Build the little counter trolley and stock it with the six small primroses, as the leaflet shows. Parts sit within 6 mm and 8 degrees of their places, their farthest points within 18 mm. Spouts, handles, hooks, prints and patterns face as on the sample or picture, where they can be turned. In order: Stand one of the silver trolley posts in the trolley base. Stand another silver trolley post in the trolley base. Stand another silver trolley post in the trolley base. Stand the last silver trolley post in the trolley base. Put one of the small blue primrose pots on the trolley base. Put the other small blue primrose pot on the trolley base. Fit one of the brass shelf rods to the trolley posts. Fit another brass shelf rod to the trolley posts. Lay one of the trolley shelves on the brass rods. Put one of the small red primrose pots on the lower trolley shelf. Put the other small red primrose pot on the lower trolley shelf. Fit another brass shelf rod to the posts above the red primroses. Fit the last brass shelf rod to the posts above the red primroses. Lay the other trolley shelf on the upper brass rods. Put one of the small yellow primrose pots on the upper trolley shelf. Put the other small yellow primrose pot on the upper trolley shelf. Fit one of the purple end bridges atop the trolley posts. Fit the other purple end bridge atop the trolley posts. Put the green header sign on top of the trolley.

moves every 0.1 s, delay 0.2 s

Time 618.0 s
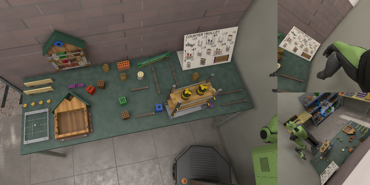C567 R687741369501594535492465593069t513504624i521588626m504588625r490535561e685770301

R499499499 B500500572
B500500572
R499500500500500500500 B500500570
B500500564
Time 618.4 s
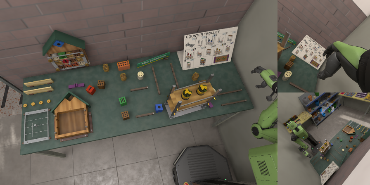C567 R661741374494594535473465590069t513504624i521588626m504588625r490535561e673770308

B500500555
B500500543
R501500499 B500500529
B499500513
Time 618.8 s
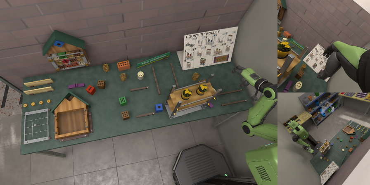C567 R637741374488594533457465583069t513504624i521588626m504588625r490535561e662770311

R502500500
hold
hold
hold
